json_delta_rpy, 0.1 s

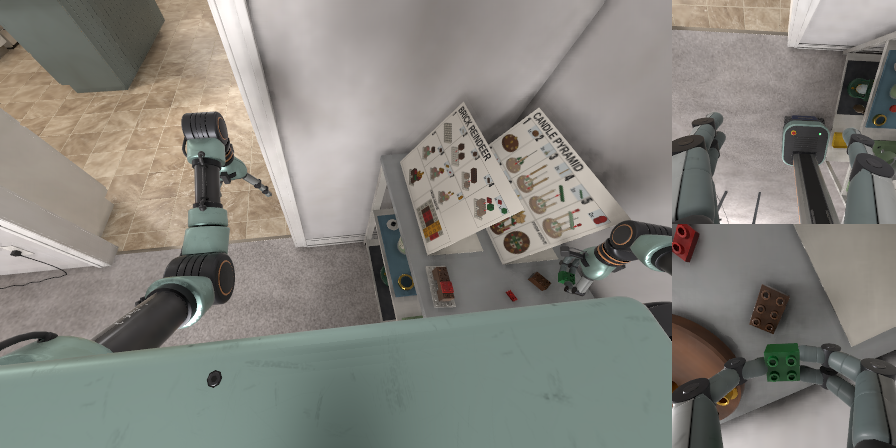R 257 -708 48, -9 -7 -99, 86 -51 -4, 26, tips 0 -23 129, 12 20 130, -12 20 130. L 577 226 166, 0 0 -100, 0 -100 0, 126, tips 0 75 145, 12 -74 147, -12 -74 147. Base. Camera 117 -9 751, 49 -5 -87, -10 -99 0

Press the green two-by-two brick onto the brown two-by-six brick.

{"right": {"position": {"x": -4.0, "y": 20.8, "z": 3.8}, "rotation": {"roll": -2.9, "pitch": 2.7, "yaw": -2.7}, "grip": 0.09}}
